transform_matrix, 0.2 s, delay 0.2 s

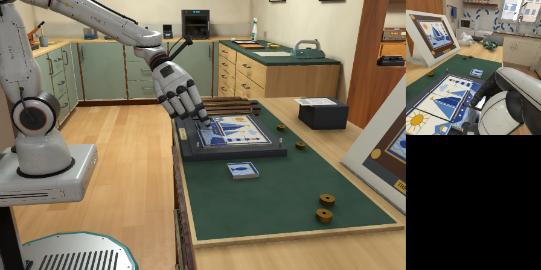R 548 -114 57, 51 -10 -86, 2 -99 13, 23, tips 21 35 176, 22 98 178, 9 61 105, -14 57 94, -31 55 85. Base. Camera 429 -999 346, 12 93 -36, 99 -13 1
matrix: 0.862 0.023 0.506 0.548 0.086 -0.991 -0.101 -0.114 0.499 0.131 -0.856 0.057; gripper: 0.023; thumb: 0.021 0.035 0.176; index: 0.022 0.098 0.178; middle: 0.009 0.061 0.105; ring: -0.014 0.057 0.094; little: -0.031 0.055 0.085
base: 0.000 0.000 0.000

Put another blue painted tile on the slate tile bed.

matrix: 0.860 0.024 0.509 0.548 0.090 -0.990 -0.105 -0.121 0.502 0.136 -0.854 0.058; index: 0.021 0.098 0.178; middle: 0.009 0.062 0.106; little: -0.030 0.055 0.085
